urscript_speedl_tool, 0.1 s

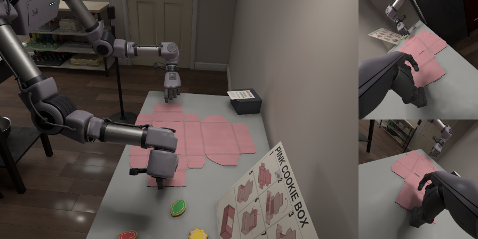R -48 684 669, 0 99 14, 2 -14 99, 29, tips 16 17 108, 24 77 109, 5 44 74, -11 40 66, -27 37 59. L -38 681 1174, 0 99 -13, -3 13 99, 27, tips 16 -17 108, 24 -76 110, 5 -44 73, -11 -40 65, -27 -38 59. Base. Camera 1506, 1 56 83, 100 -2 0

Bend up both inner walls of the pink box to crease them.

speedl(in_tool([-0.051, -0.023, -0.013, -0.01, 0.04, -0.12]), a=5) # right
rq_move(176) # right
set_thumb([0.000, 0.000, 0.000]) # right
set_index([0.000, 0.000, 0.000]) # right
set_middle([0.000, 0.000, 0.000]) # right
set_ring([0.000, 0.000, 0.000]) # right
set_little([0.000, 0.000, 0.000]) # right
speedl(in_tool([0.006, -0.004, 0.002, 0.02, 0.00, 0.02]), a=5) # left
rq_move(177) # left
set_thumb([0.000, 0.000, 0.000]) # left
set_index([0.000, 0.000, 0.000]) # left
set_middle([0.000, 0.000, 0.000]) # left
set_ring([0.000, 0.000, 0.000]) # left
set_little([0.000, 0.000, 0.000]) # left
set_base([0.000, 0.000, 0.00])
